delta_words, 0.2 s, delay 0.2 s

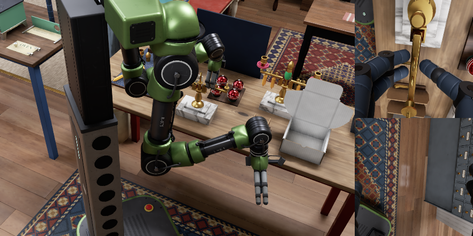R 342 1062 830, 10 77 -63, -20 -60 -77, 126, tips 0 -75 146, 12 74 147, -12 74 147. L 210 1033 1408, -2 100 -8, 41 8 91, 12, tips 0 16 145, 12 -13 146, -12 -13 147. Base. Camera 1221, 3 66 75, 100 -5 0

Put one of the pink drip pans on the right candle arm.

R right 0 tipaway 0t500500500i500500500m500500500 L right 20 up 81 away 25 tipaway 4 tipright 4 open 29t500517500i500482500m500482500 B500500500
